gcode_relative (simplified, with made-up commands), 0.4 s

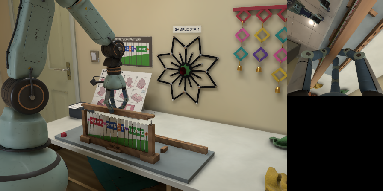R 331 -33 204, -1 -2 -100, 99 14 -1, 20, tips 0 -23 146, 13 9 144, -13 9 144. Base. Camera -364 -849 522, 71 66 -24, 68 -73 -2

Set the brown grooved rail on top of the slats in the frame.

G91 G1 X-0.8 Y1.2 Z-2.0 A0.0 B0.0 C-0.5 S5.0
